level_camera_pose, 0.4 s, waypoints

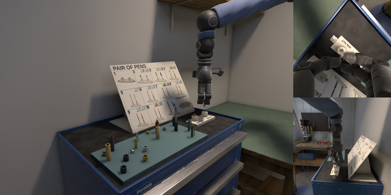R 257 234 841, 0 100 1, -16 1 -99, 1, tips 0 -14 159, 15 13 161, -15 7 158. Base. Camera 312, -1 23 97, 100 2 0
R564558460500600501484501401001t500500500i500500500m500500500 B500500500

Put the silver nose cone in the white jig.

R565561460500600506485506401000t500504497i500493496
